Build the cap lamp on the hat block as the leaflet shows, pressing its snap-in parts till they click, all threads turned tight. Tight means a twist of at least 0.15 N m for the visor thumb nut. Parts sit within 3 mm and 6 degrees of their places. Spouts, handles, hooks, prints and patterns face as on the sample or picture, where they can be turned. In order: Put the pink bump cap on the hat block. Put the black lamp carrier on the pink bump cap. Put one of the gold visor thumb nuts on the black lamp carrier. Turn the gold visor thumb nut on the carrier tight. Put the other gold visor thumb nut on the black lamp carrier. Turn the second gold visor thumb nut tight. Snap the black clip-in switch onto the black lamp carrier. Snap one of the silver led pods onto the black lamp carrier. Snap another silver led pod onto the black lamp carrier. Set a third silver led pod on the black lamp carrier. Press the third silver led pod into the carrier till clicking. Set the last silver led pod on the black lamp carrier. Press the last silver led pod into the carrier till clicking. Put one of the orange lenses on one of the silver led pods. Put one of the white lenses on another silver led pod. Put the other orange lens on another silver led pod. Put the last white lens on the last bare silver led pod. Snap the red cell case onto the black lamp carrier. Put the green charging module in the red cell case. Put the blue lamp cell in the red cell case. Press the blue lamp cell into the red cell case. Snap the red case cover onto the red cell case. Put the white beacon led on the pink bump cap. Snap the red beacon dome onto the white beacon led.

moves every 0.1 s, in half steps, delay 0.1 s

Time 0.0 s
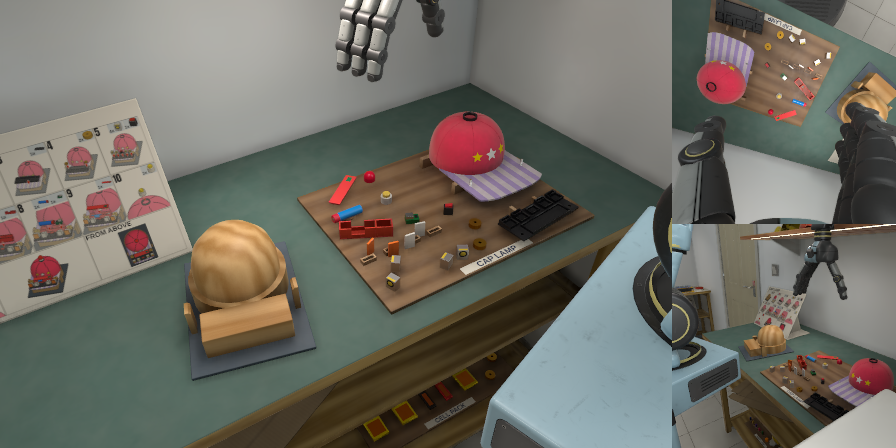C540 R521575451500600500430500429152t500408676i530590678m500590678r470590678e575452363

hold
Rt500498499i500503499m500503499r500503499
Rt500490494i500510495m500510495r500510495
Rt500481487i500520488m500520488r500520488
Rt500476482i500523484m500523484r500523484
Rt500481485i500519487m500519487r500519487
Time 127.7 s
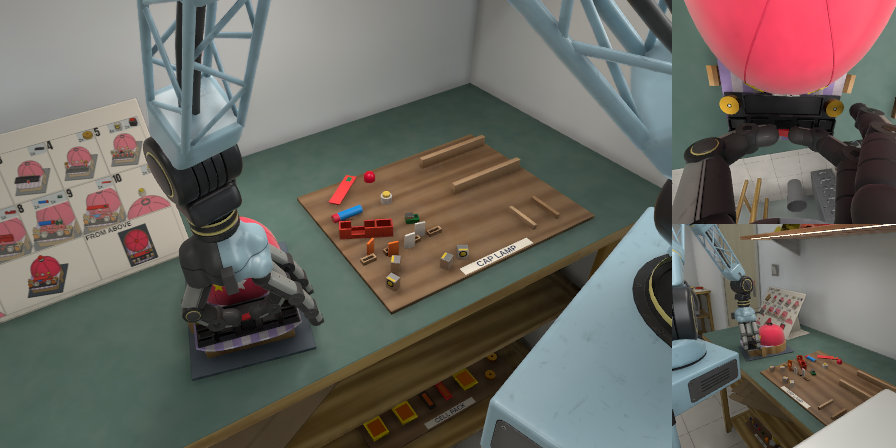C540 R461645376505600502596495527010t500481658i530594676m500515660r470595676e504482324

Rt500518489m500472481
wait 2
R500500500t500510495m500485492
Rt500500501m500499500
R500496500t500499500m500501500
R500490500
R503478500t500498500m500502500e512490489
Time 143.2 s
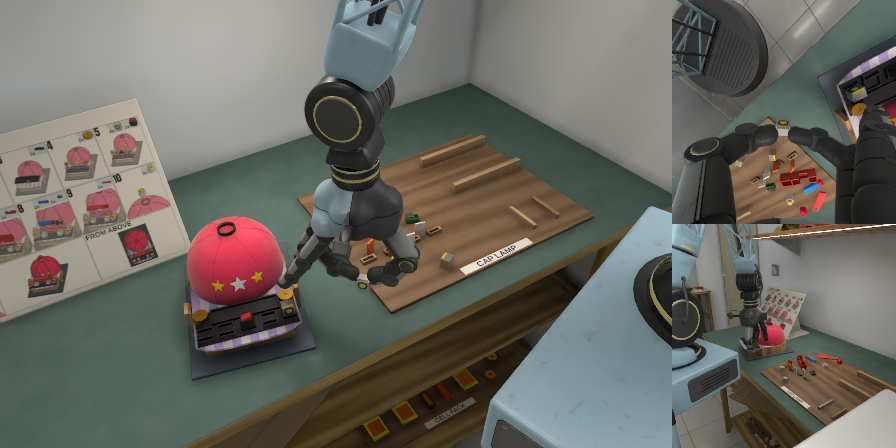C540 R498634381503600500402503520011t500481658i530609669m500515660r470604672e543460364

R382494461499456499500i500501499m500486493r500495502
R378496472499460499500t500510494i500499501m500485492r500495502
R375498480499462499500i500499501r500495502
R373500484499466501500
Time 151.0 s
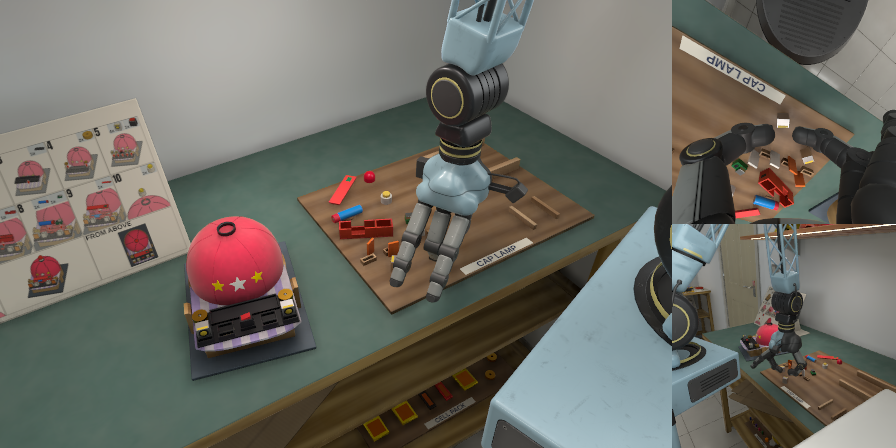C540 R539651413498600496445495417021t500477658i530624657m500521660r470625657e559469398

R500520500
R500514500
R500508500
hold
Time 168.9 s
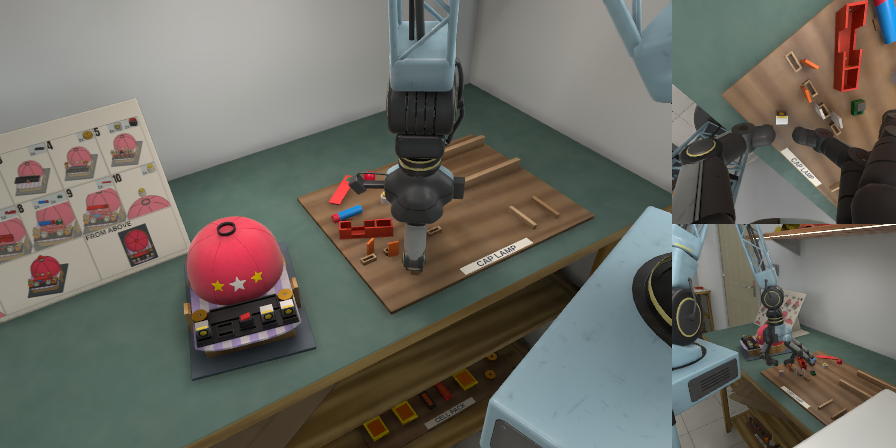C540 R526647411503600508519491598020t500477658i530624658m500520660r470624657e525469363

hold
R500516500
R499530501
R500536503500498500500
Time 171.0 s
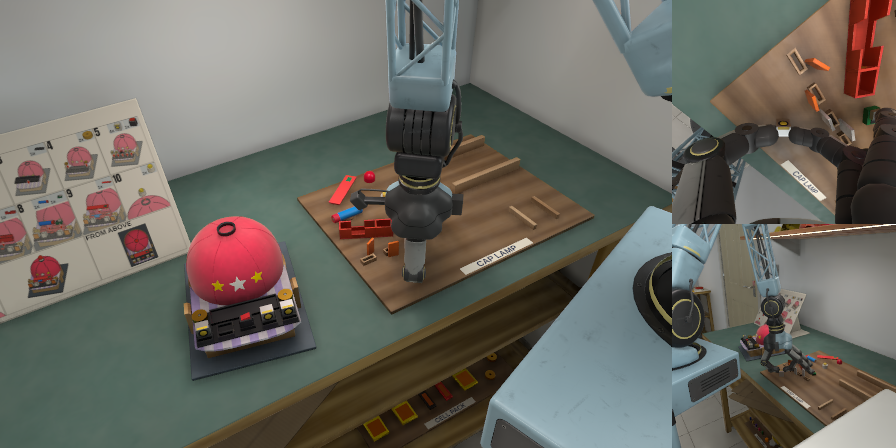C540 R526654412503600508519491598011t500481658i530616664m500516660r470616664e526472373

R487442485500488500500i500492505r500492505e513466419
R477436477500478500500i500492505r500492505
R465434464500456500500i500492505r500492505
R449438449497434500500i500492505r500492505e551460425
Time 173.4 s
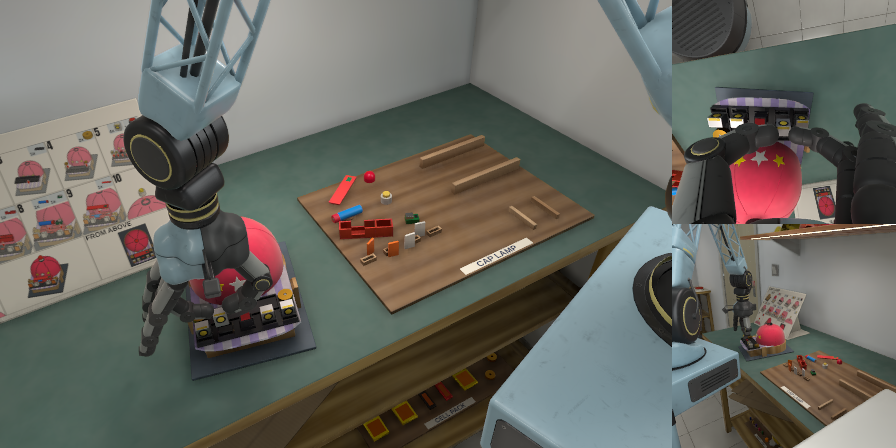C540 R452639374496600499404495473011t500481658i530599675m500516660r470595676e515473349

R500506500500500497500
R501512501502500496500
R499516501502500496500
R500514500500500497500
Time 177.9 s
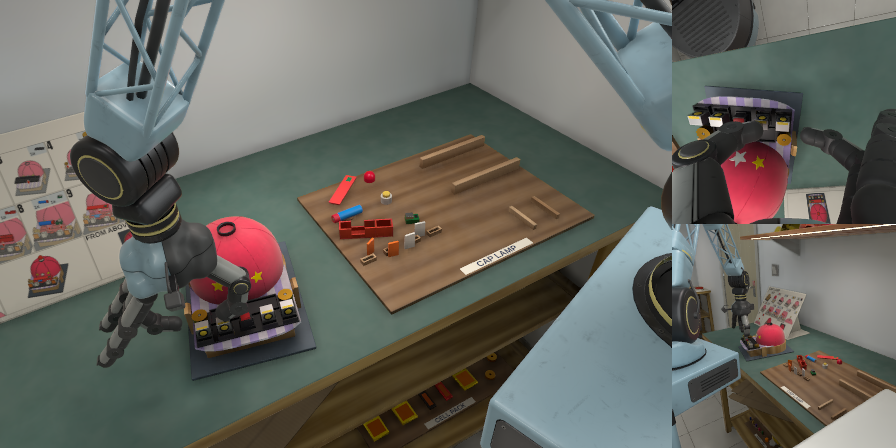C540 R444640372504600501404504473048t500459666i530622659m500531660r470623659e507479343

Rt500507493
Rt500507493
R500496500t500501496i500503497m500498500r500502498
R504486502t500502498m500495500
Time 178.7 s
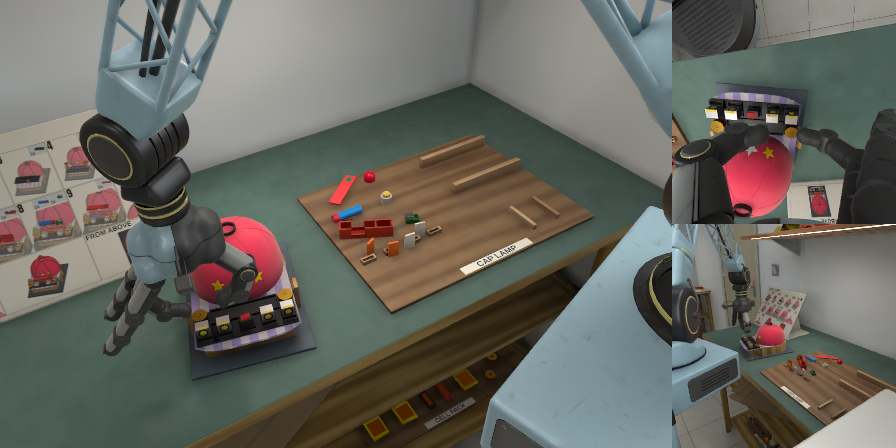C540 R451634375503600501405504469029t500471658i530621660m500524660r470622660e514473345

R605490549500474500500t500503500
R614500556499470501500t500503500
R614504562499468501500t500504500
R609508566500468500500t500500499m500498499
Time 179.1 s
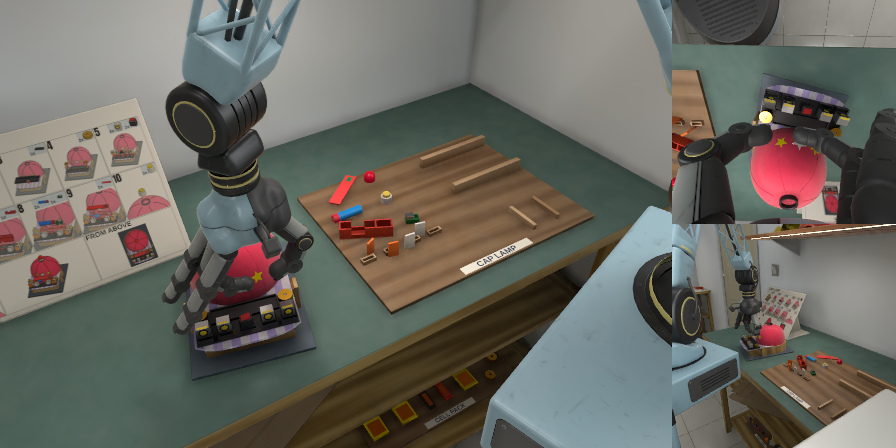C540 R470633384502600501412502453023t500474658i530621661m500521660r470622660e524468351

R599510570500468500500t500500499m500499500e544488549
R588512572499468499500t500500499e534494547
R578510573497470500500t500504499i500502498m500495498r500501499e531498550
R572512578499470501500t500502500i500504496m500501500r500503497e523502547
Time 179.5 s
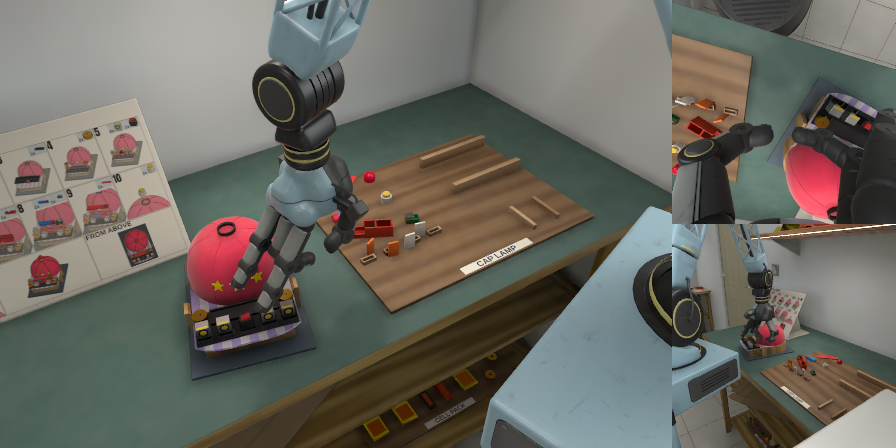C540 R489635399501600500425501434021t500475658i530620661m500520660r470622660e533464362

R570516585500468500500i500503497r500504496e511508546
R566520589500468500500e504514550
R555524583500476500500i500503497m500501501e504518555
R543530563500486500500i500503497r500503497e504520555
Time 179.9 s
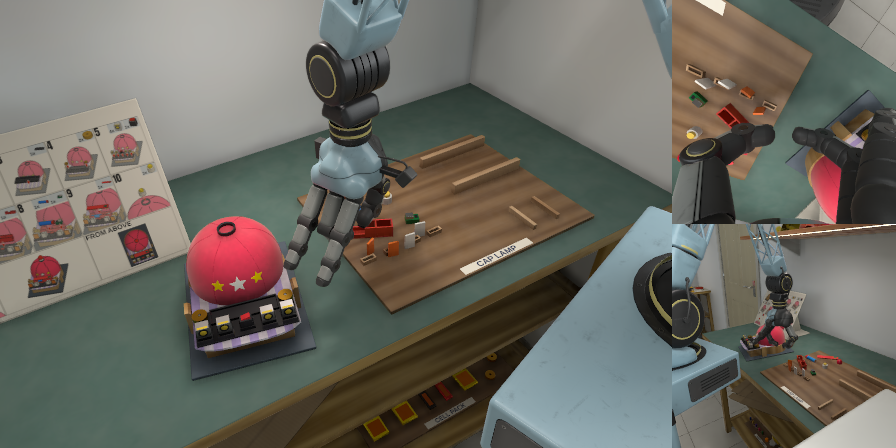C540 R504639418500600499442499419020t500477658i530619662m500521660r470621660e537467376

R525532537i500506494e500520548
R510528518503498500500i500507494
R501516504r500503497
Ri500505496
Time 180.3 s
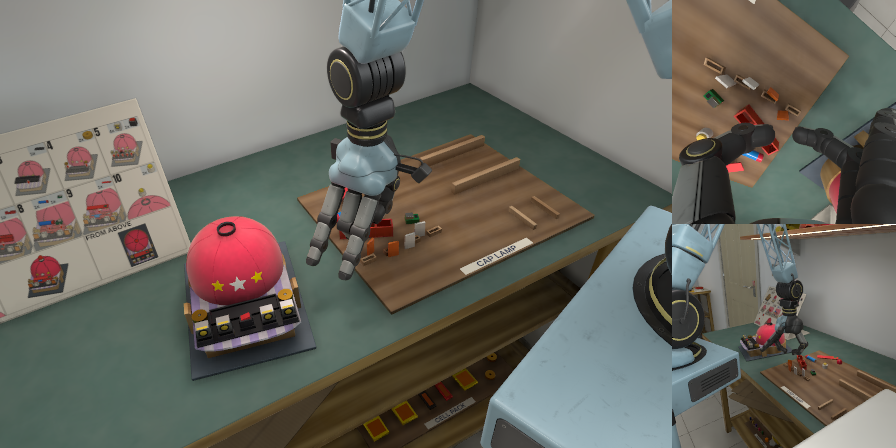C540 R507645423500600499444499417020t500477658i530622659m500521660r470620661e537470383

R500500500500500500500i500502498
Ri500501499r500503497
hold
Rr500503497
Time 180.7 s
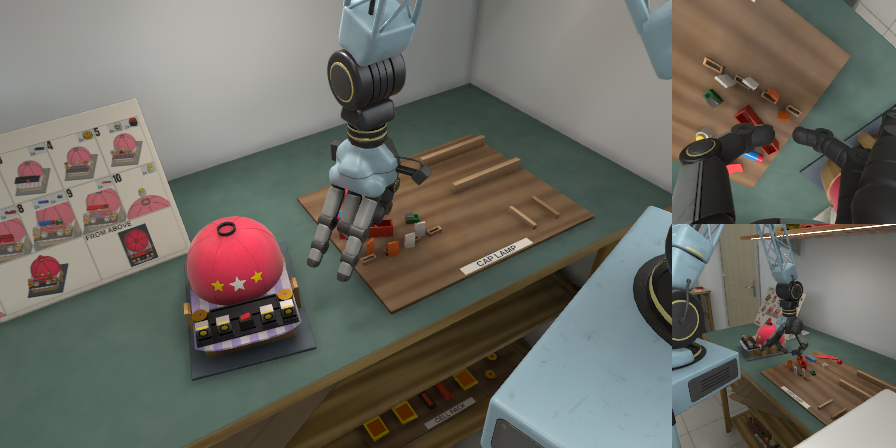C540 R507645423500600499444499417020t500477658i530624657m500521660r470618663e537470383

R500512500r500503497
R500528500r500503497
R501536501
R501532501r500505496
R501522499
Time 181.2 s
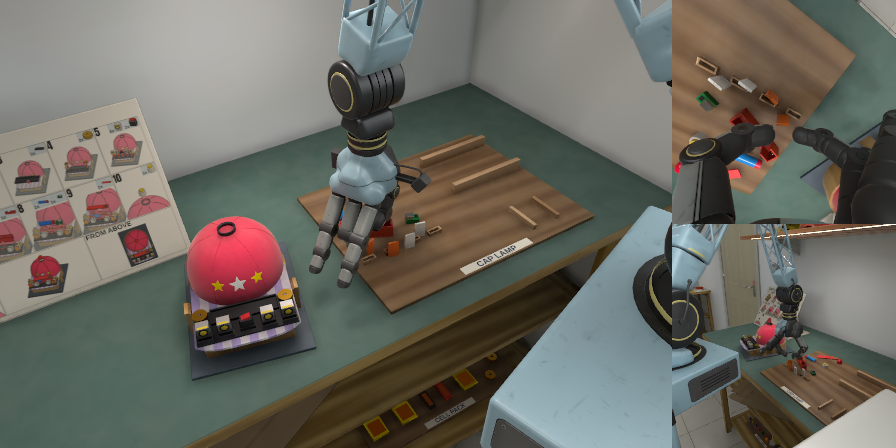C540 R507649423500600499444499417020t500477658i530624657m500521660r470616665e535473386

R499516499r500506495
R499508499501498499500r500505496
Rr500504496
R500500500500500500500r500503497
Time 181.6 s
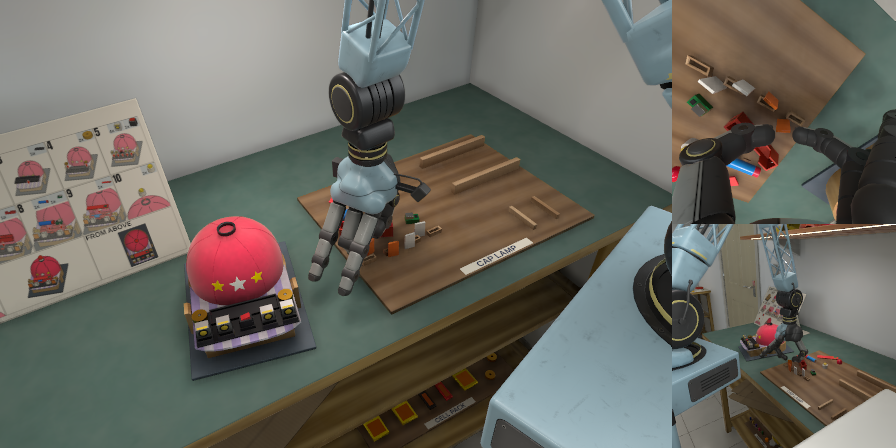C540 R507653423500600500445500417020t500477658i530624657m500521660r470622660e532475388

hold
hold
Rt500503500m500497500
Rt500505500m500495500
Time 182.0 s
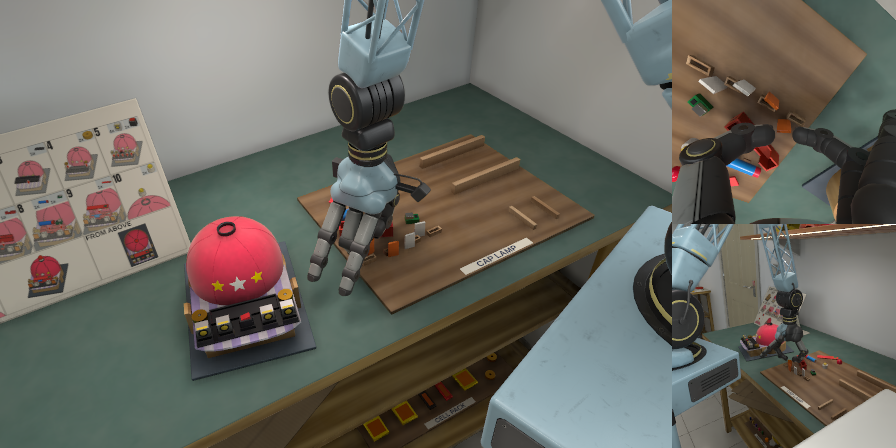C540 R507653423500600500444500417020t500477658i530624657m500521660r470624657e532475389

Rm500495500
Rt500504500m500495500
Rt500499500m500498499
Rt500501499i500498502m500495497r500497502
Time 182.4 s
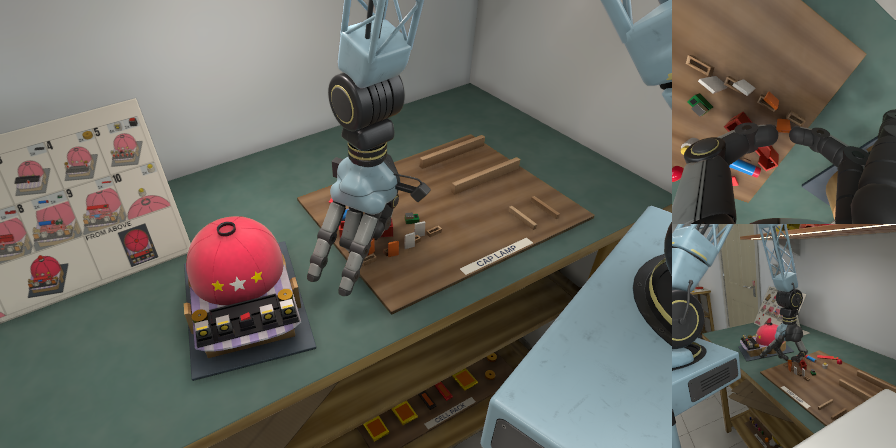C540 R507653423500600500444500417012t500481658i530624657m500516661r470624657e533475389

R501494499i500496503r500495505
R501480499t500503498m500495498r500494505
R498460494t500504498i500496503r500494505
R488438481500506500500i500493505m500494498r500495504
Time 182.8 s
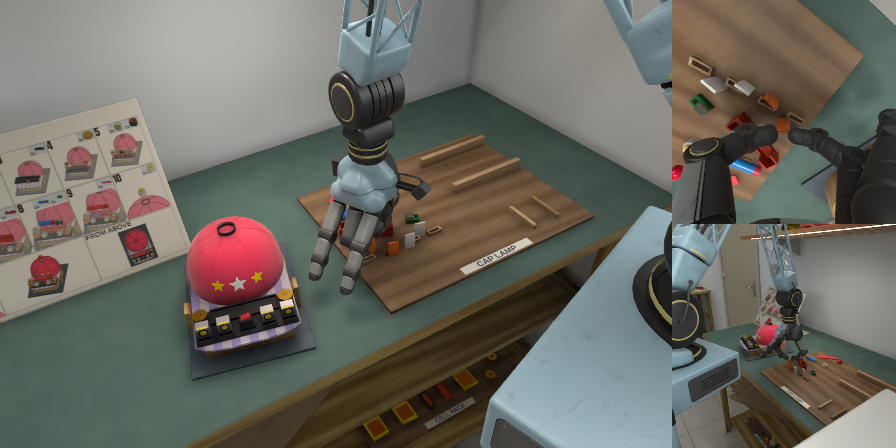C540 R507650423500600500444500417011t500480658i530620661m500515660r470619662e535472386

R475428460500512500500t500505498m500493497r500495504
R460434434501522499500i500493505m500492497r500495503e520460423
R445448415501530499500t500506497i500495504m500491496e518468433
R436464407500534497500t500507496i500495504m500490495r500496502e509480450
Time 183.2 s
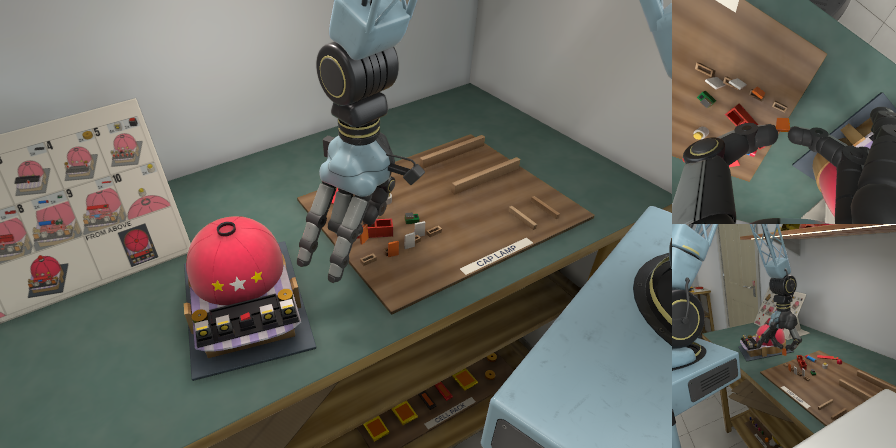C540 R503638415500600500438500422011t500480658i530614665m500515660r470613666e538466375

R429474408500534497500i500495503r500496503e499488463
R420484413500534497500t500508496m500489494r500495503e489498475
R413488417500532500500i500496502m500488494r500495503e475504472
R405490421500532500500t500509495i500497502m500487493r500496502
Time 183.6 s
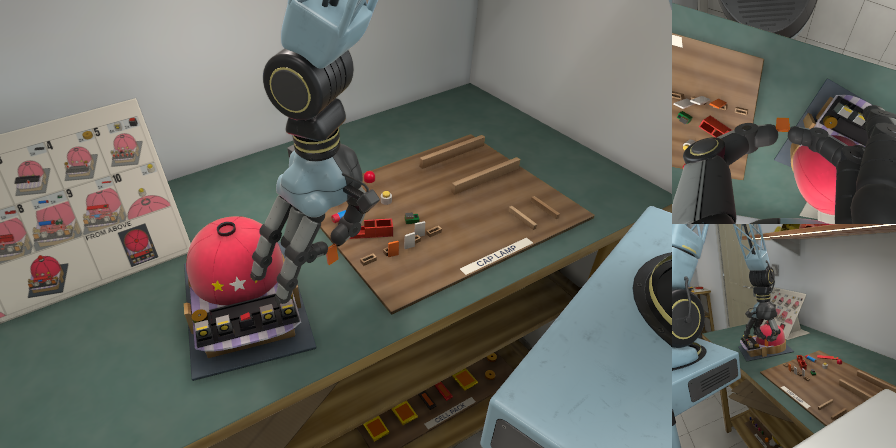C540 R487632395502600502419503441011t500481658i530607670m500515660r470607670e537463364

R393490421499534499500i500496502m500486493r500497502
R384494427499534499500t500510495i500496502m500486492r500496502
R379498433500534500500i500496502m500485492r500496502
R387502442500528500500t500511494i500497502m500484491r500496502
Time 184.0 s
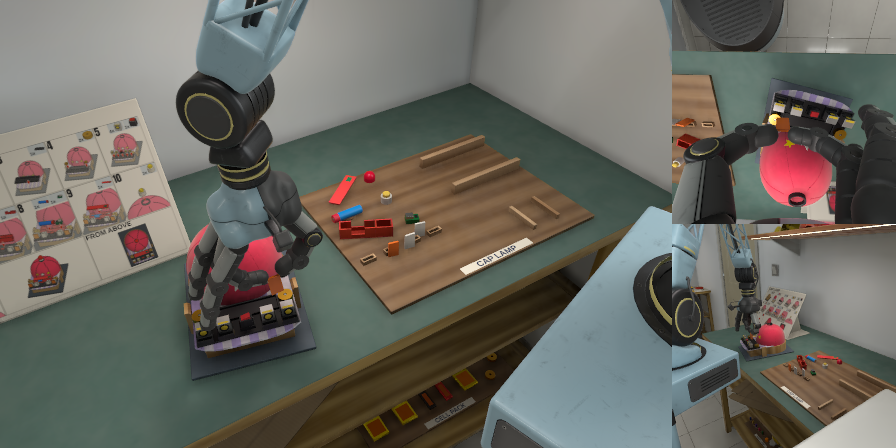C540 R465630379504600501408504461011t500481658i530602672m500515661r470602672e525468355

R401508452500518500500i500496502r500496502
R427518466499510501500i500496502m500483490r500496502
R456526480
R479522492t500512493i500497502r500497502
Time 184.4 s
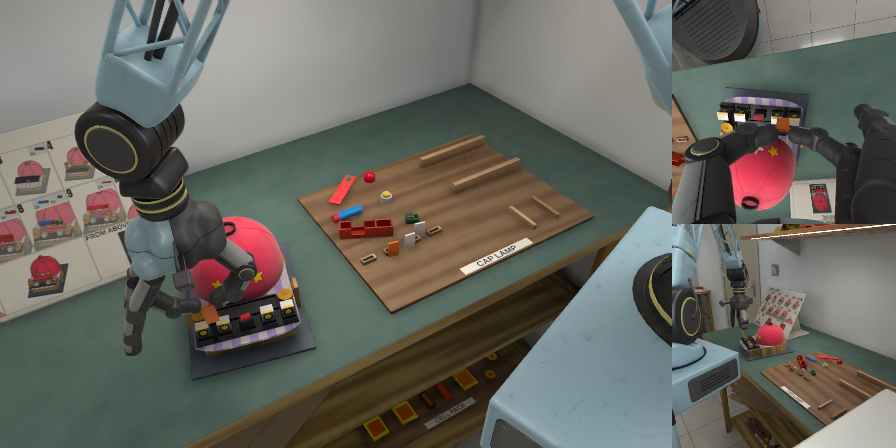C540 R447633370505600501404505473011t500481658i530598674m500515661r470598674e514474351

R495512497
hold
hold
R501500501
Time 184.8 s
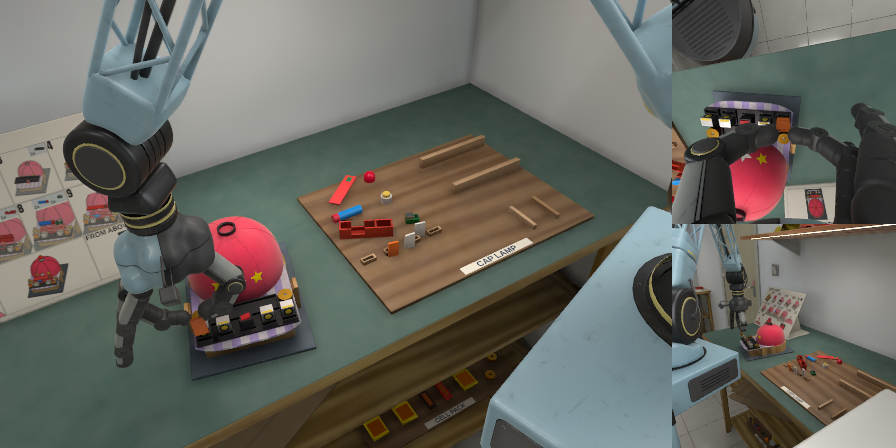C540 R445635369504600501404504473011t500481658i530596676m500515661r470596676e513475351

hold
hold
R501506501501500501500
R501512501503500503500
R501516501502498506500
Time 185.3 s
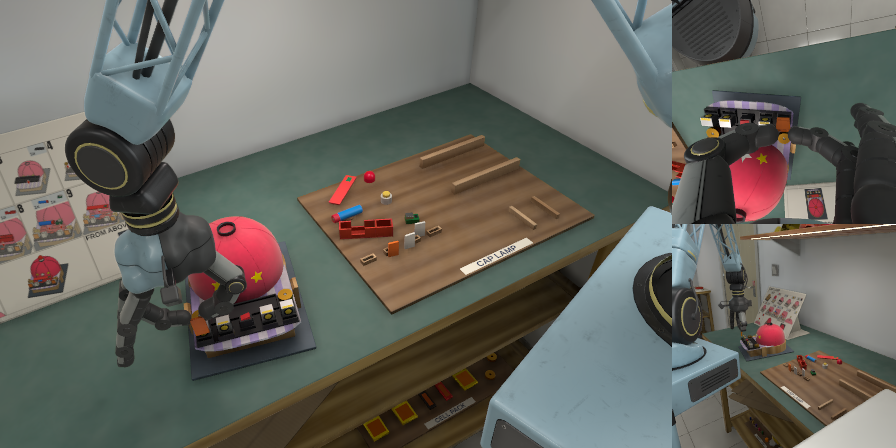C540 R445636369503600501404504473011t500481658i530596676m500515661r470596676e513475351

R501516501
R500512503
R499510501
R499506499
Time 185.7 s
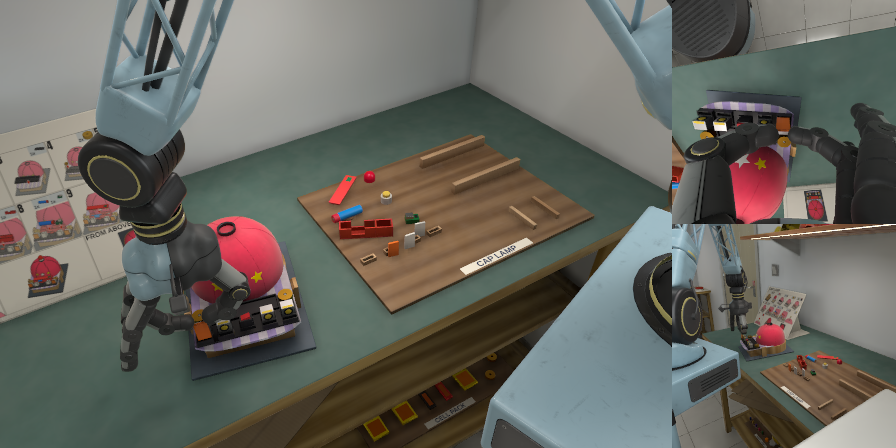C540 R445639370501600502404502472011t500481658i530596676m500515661r470596676e512476352

R500504500
R500502500
hold
hold
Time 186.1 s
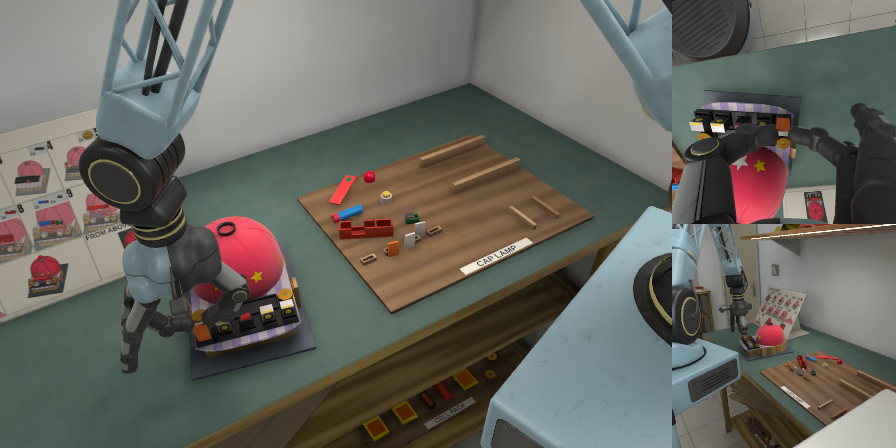C540 R445640370501600502404502472011t500481658i530596676m500515661r470596676e511476352

R500506500
R500510500
R500516500
R500518500
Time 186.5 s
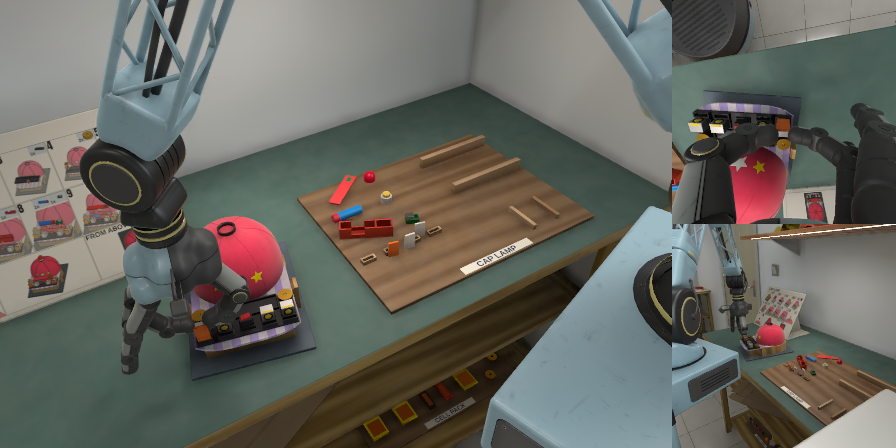C540 R445641370501600502404502472011t500481658i530596676m500515661r470596676e511477352

R500516500
R500518500
hold
R501514499
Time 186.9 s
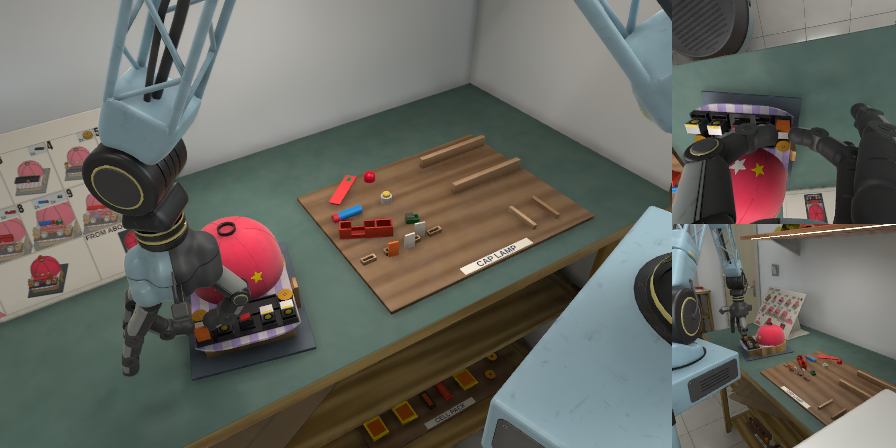C540 R445642370501600502404501472011t500481657i530596676m500515659r470596676e510478352

R501506499
R501498499
hold
hold
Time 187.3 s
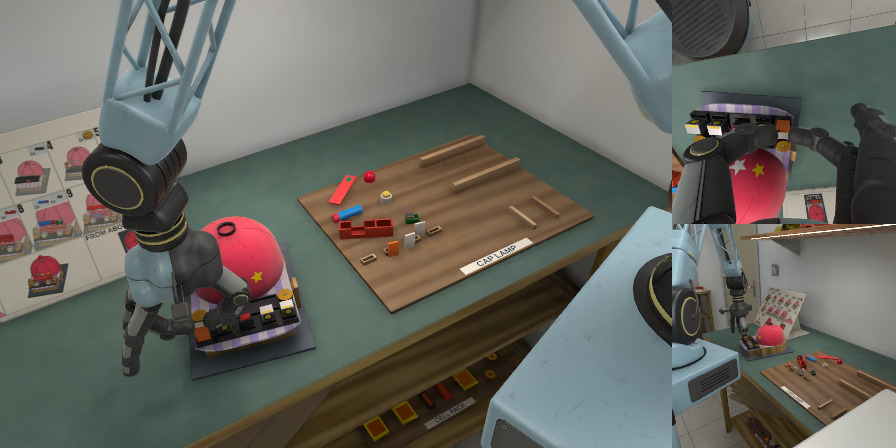C540 R445641370501600502404502472011t500481658i530596676m500515660r470596676e511477352

R500500500
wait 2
R500498500t500506497i500499500m500490495
Rt500500499i500501500m500499500
R500494500t500499500i500501500m500501500
R501488501t500499500
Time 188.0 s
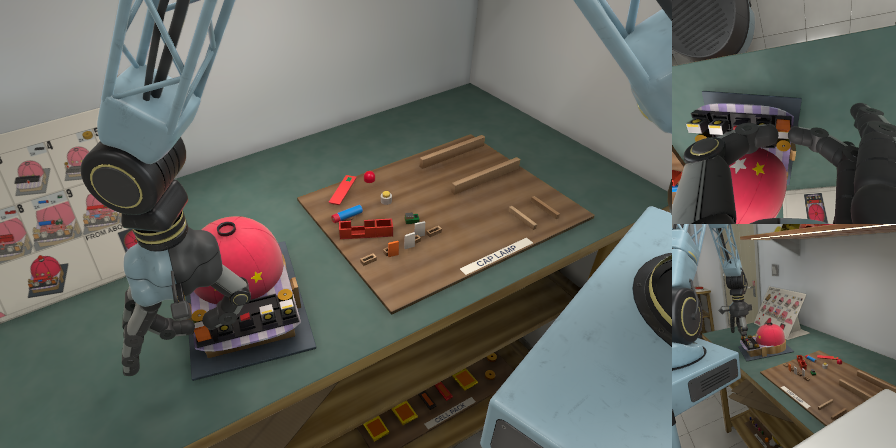C540 R445641370501600502404502472011t500481658i530597676m500515660r470596676e511477352

R503476500t500498500i500499500m500502500
R507464502i500509495m500503500r500510495
R528458510i500516491r500517490
R555462523500500503500i500520487r500521486
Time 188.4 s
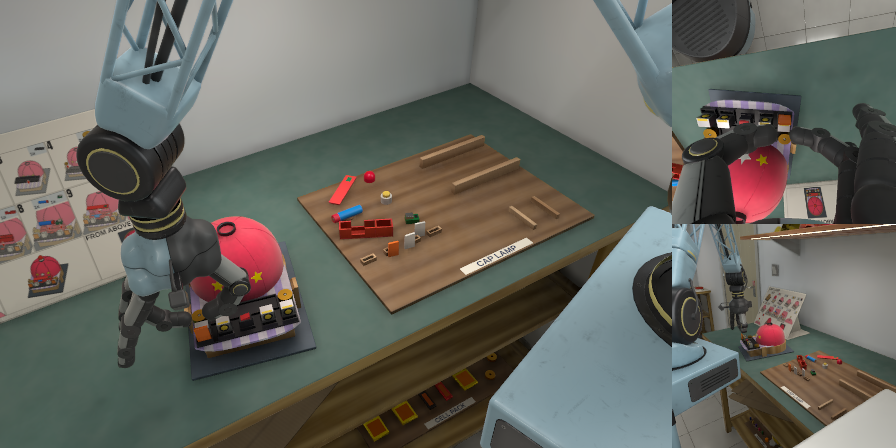C540 R447635370501600502404502472016t500479658i530605672m500518660r470605672e516473352

R589474536498500504500i500515490r500516489
R609486547497498505500i500512490r500512491
R616498552497498505500i500508494r500507494
R613504552497498505500i500504496e564472526
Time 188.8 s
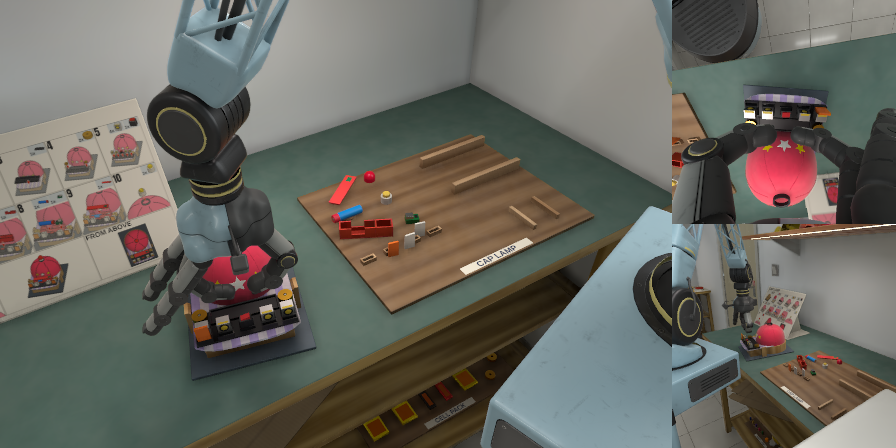C540 R467631379497600500404497471016t500479658i530620661m500519660r470622659e530465357

R607508552497498505500r500503498e554478524
R602510554497496505500e545484524
R597510558498498507500e540488526
R596512562498498507500e538492531
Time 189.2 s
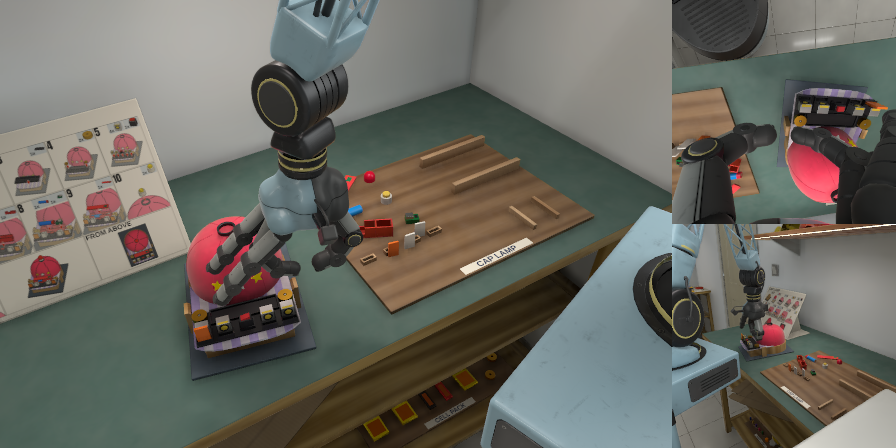C540 R488633390492600498405491469016t500479658i530624657m500519660r470625657e541461363

R593512565497498505500e536496538
R591514572495496507500e533502543
R588514577495496507500e530504548
R585514580497496508500e525508552
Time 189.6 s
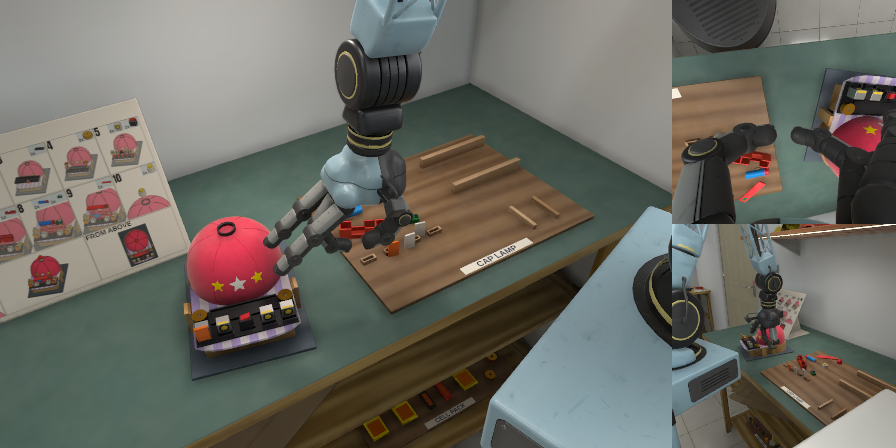C540 R506635404486599495406485468016t500479658i530624657m500519660r470625657e548461372

R581516585498496507500e517512555
R574520584498496507500e508518554
R565526576498498504500e507524558
R552530561e512526562
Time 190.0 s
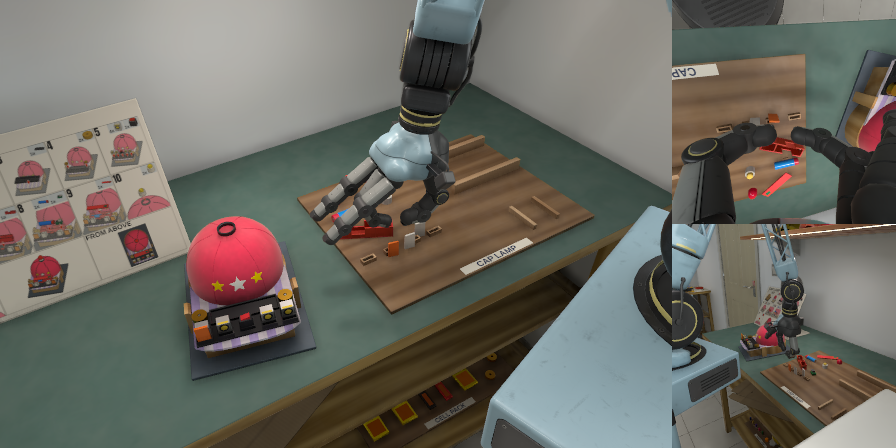C540 R519638419481598493408480467016t500479658i530624657m500519660r470625657e551463380

R532532539e514522557
R514528519e509518543
R504518504e502512523
R500506500e500504506
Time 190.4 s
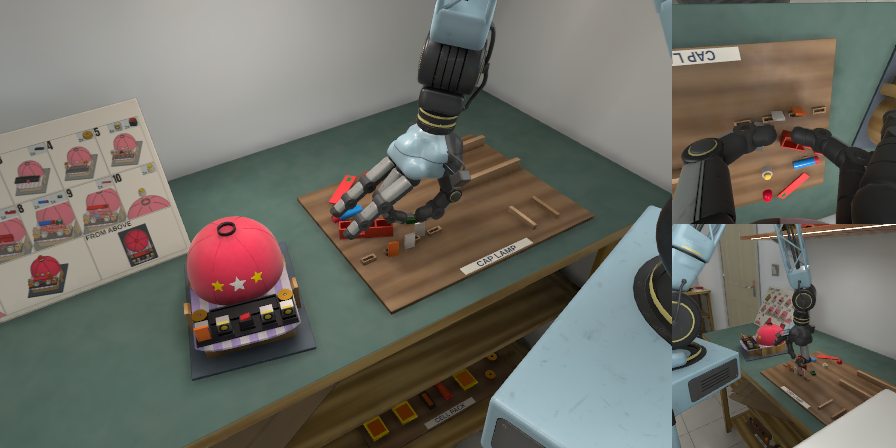C540 R525645426481598492408480466016t500479658i530624657m500519660r470625657e553468393

Re499500499
hold
hold
R500510500
R500526500
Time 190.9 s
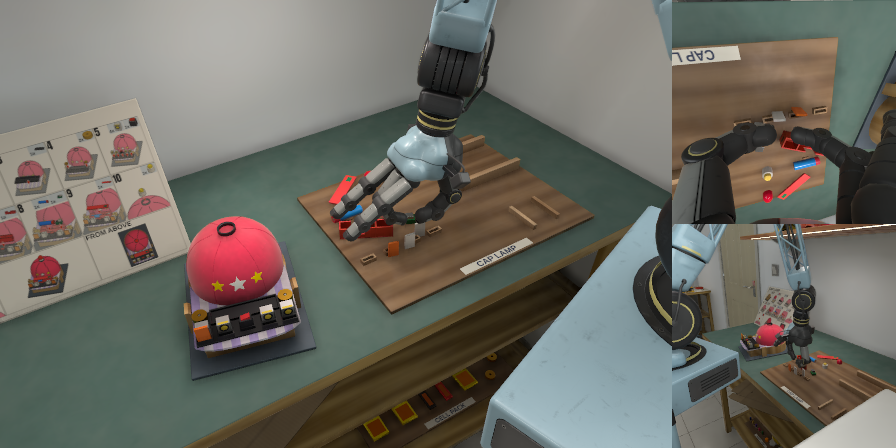C540 R525645426481598493408480466016t500479658i530624657m500519660r470625657e553468393

R500534500500498500500
R500530500
R499522499
R500516500
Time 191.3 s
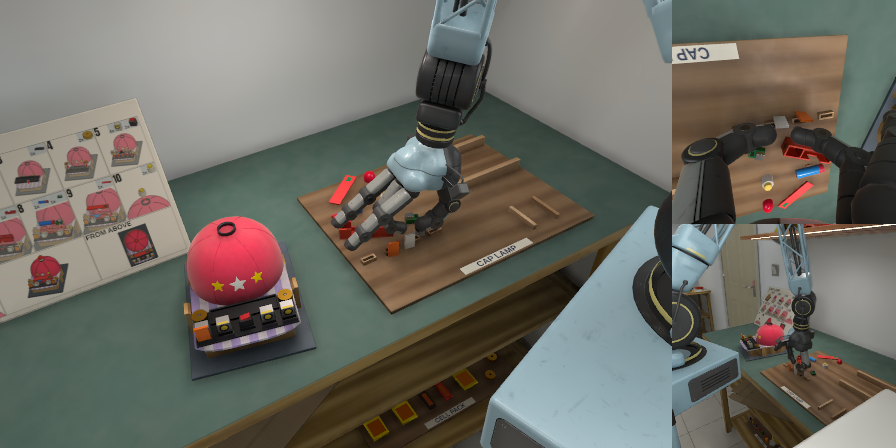C540 R525651426481598492408480466016t500479658i530624657m500519660r470625657e553472400

R500510500
hold
hold
Rt500501500m500499500
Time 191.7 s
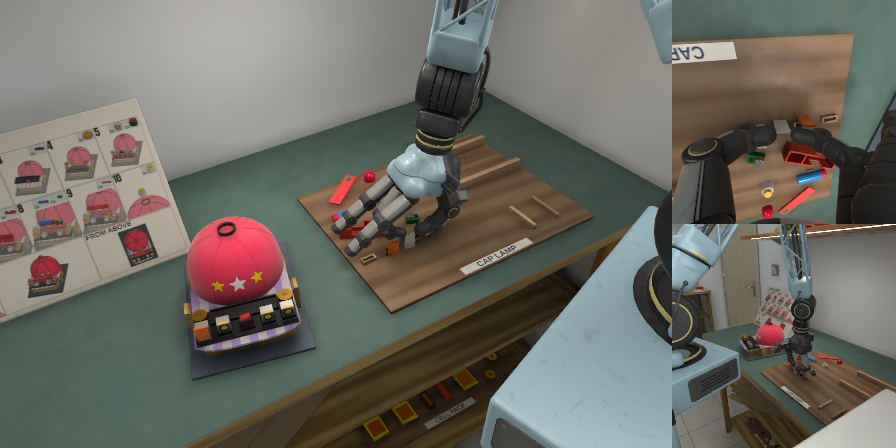C540 R525653426481598492408480466016t500479658i530624657m500519660r470625657e553473401

Rt500504500m500496500
Rt500505500m500495500
Rt500505500m500495500
Rt500500499m500498499
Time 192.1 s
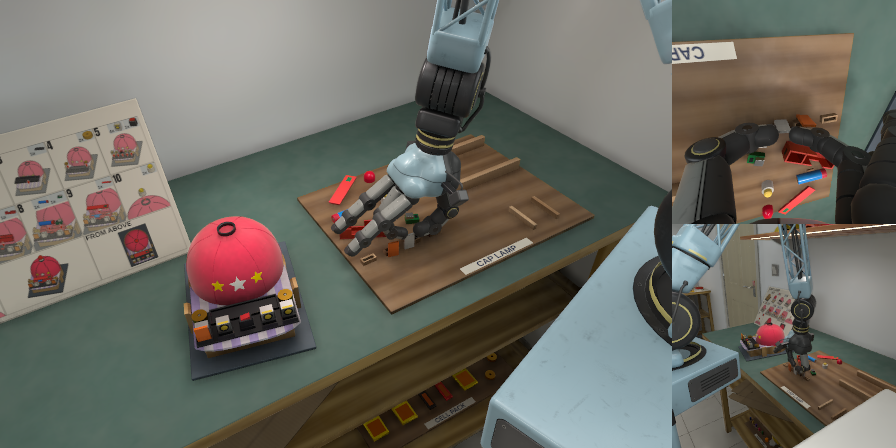C540 R525653426481598493408480466011t500482658i530624657m500517661r470625657e553473401

Rt500502498i500497503m500494496r500497502
Rt500503498i500494505m500492496r500495504
R500490500t500505498i500493506m500492496r500493506e498494489
R500474500i500492506m500491496r500493506e496484471
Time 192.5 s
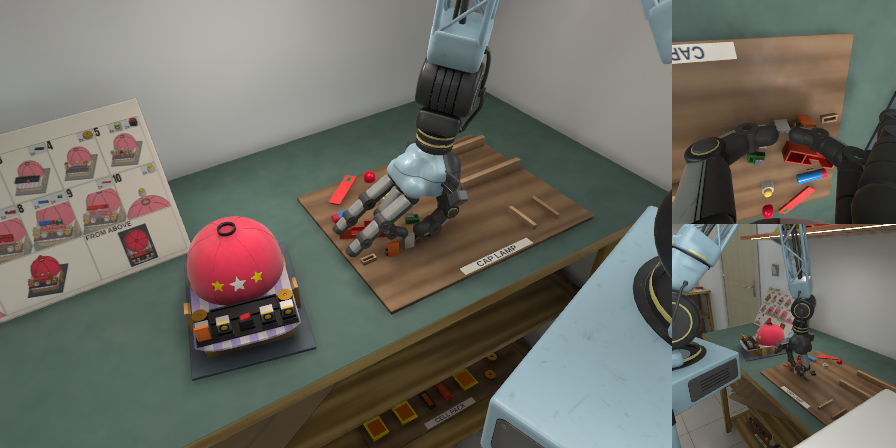C540 R525652426481598492408480466011t500481658i530619661m500516660r470620661e553473401

R495458486t500506497i500492506m500490495r500492506e496470447
R488446462i500493505e496460426
R477448435501502499500i500494504m500489494r500495503e492456413
R466454410502504496500t500507496i500495503m500488494r500495503e499458412
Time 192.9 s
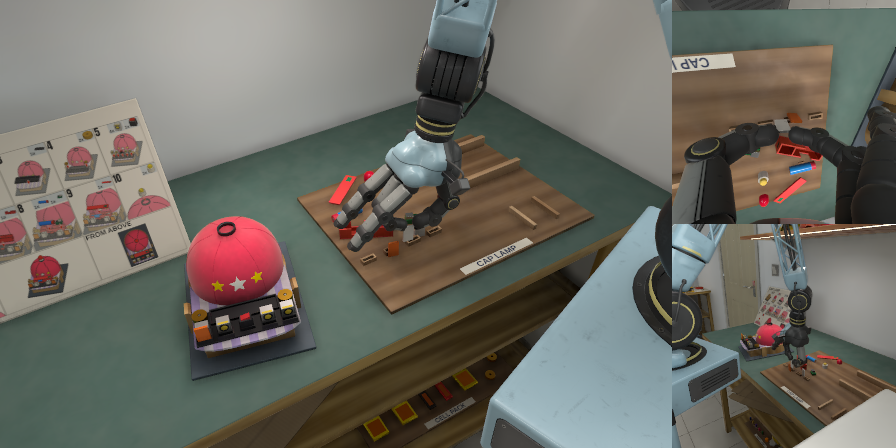C540 R523644422481598493408480466011t500481658i530611667m500516660r470612667e553468392

R454466394500504494500i500495503r500494504e502466421
R445474393502504493500t500508496i500496503m500487493r500494503e498474429
R436480401502502493500t500508495i500496502m500486492r500495503e487482437
R426484414500502494500t500509495i500496502m500485492r500496502e475490442
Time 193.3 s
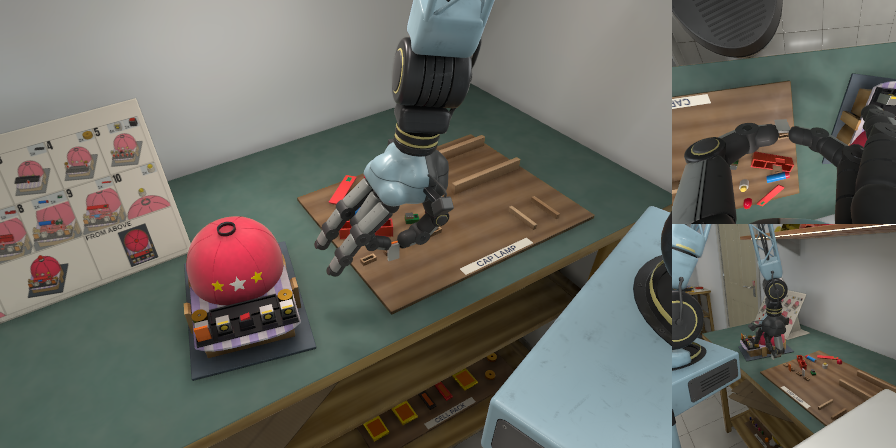C540 R512636399486599496406485468011t500481658i530605671m500516661r470605671e552460372

R420486422500504494500i500496502r500496502e468496449
R412486431500504494500t500510494i500496502m500484491r500496502e463500455
R400486439500504494500e460504464
R390486448500504494500t500511494i500496502m500483490r500496502e457512476
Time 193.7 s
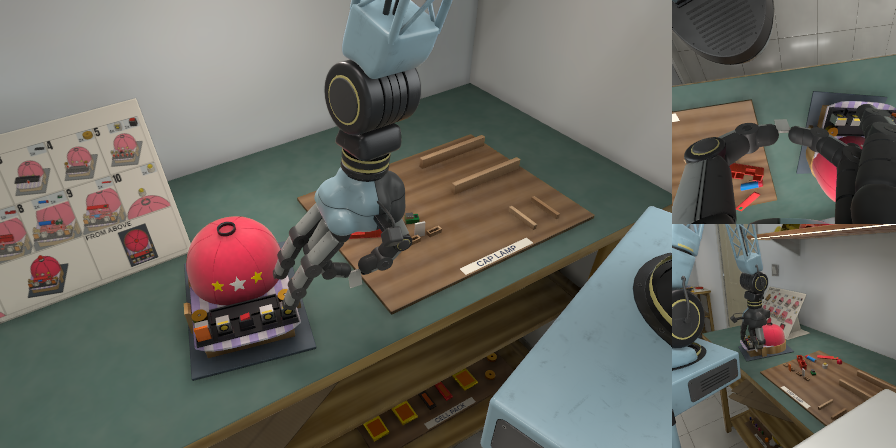C540 R497634386489599497405489470011t500481658i530601673m500516661r470601673e547459364

R381486453500504494500e454516487
R376488460500504497500i500496502m500482489r500496502e447522488
R373492466500504497500e434526483
R380498470500504497500e433530482
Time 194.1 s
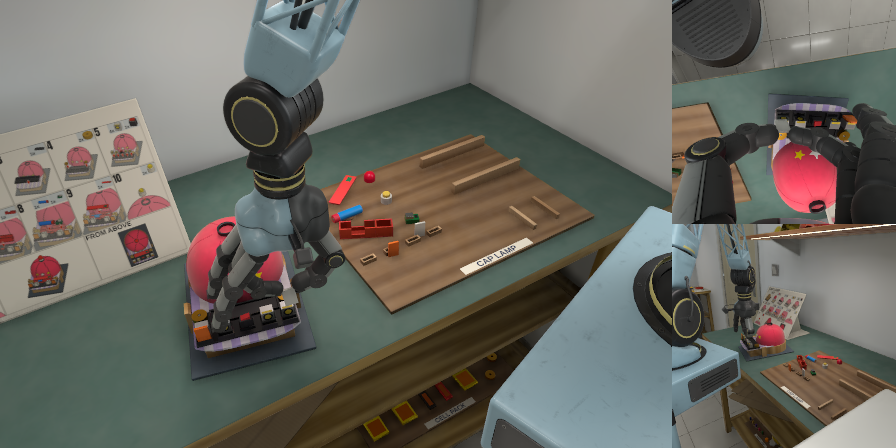C540 R470632375494600498404494472011t500481659i530597675m500516661r470597675e533464358

R397504477
R423514483500500500500
R454522490
R478522496t500511493i500498501r500498501
